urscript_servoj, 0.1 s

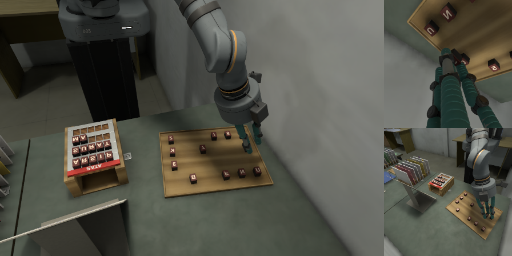R joints -13 -12 60 69 18 46 3, 663 349 81, 8 39 -92, -18 -90 -40, 26. Torso joints 764. Camera 1000 28 562, -65 27 -71, 34 94 5
servoj([-0.2287, -0.2062, 1.0517, 1.2062, 0.3076, 0.8115, 0.0526])
rq_move(202)
set_torso([0.764])

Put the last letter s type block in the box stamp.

servoj([-0.1475, -0.2350, 0.9185, 1.3879, 0.3368, 0.8095, -0.0531])
rq_move(211)
